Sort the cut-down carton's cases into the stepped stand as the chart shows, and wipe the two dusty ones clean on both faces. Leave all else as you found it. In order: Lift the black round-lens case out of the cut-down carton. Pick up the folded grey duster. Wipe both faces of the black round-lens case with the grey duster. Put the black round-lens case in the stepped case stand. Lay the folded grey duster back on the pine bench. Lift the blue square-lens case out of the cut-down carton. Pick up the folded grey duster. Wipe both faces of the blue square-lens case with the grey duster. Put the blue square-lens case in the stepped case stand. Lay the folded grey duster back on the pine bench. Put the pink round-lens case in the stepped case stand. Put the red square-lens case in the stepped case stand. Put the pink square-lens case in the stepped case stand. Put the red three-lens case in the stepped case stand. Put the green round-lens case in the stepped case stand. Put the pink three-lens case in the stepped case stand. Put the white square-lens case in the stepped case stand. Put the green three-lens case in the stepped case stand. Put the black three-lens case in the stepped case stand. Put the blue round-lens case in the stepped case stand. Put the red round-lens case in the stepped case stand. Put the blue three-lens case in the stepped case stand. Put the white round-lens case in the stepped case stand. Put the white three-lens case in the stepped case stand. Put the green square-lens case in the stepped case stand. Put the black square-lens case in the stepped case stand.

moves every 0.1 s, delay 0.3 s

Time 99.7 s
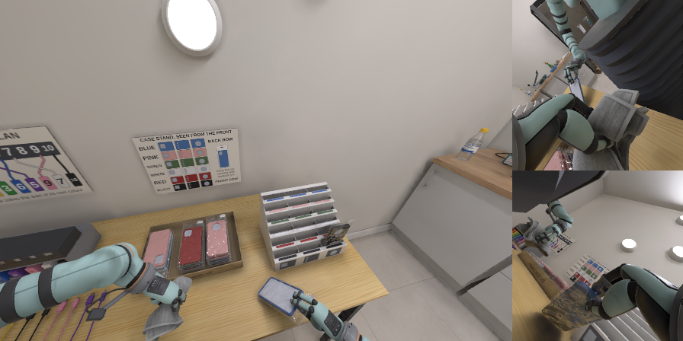C535 R530645297439556556460417539006t512529604i520547605m506547606e624600242 L447640294500600499400500509010t513482605i518460605m503458607e371577252 E506532

L471526492
L480536494
L491535497
L498528499501500501500
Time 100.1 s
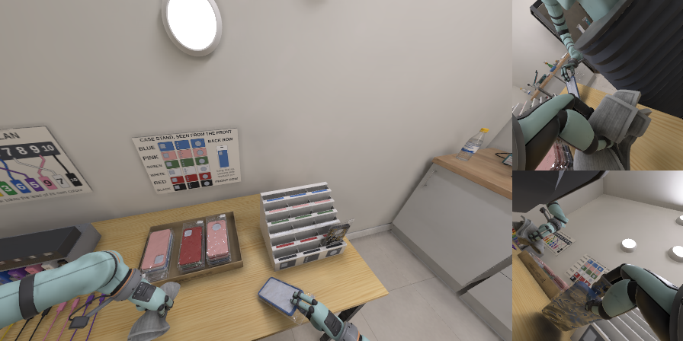C535 R530645297439556556460417539006t512529604i520547605m506547606e624600242 L435645291501600499400501509010t513482605i518460605m503458607e370574244 E506532

L501519499
L501511499
L500505499
hold
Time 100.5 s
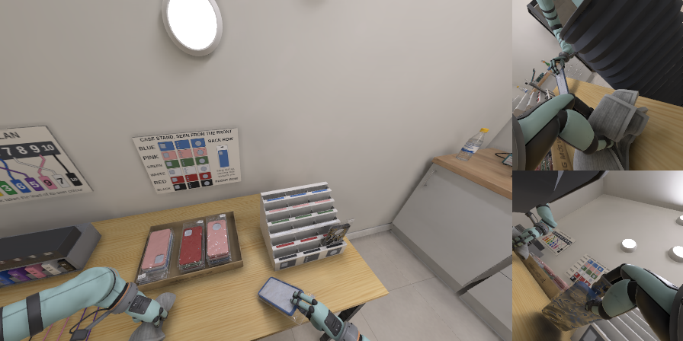C535 R530645297439556556460417539006t512529604i520547605m506547606e624600242 L432660290501600499400501509010t513482605i518460605m503458607e372584242 E506532

hold
hold
hold
hold
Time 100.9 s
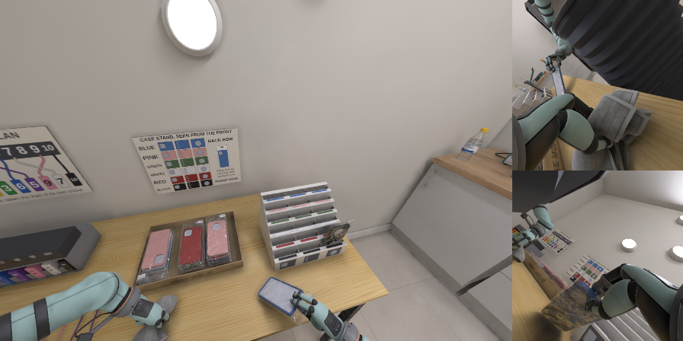C535 R530645297439556556460417539006t512529604i520547605m506547606e624600242 L432662290500600500400500509010t513482605i518460605m503458607e373585242 E506532

L501498500
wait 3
L500499500500500500500t502469490i498515492m501508495
Lt500499502i500489502m499481502
Lt499536493i501462501m499454497
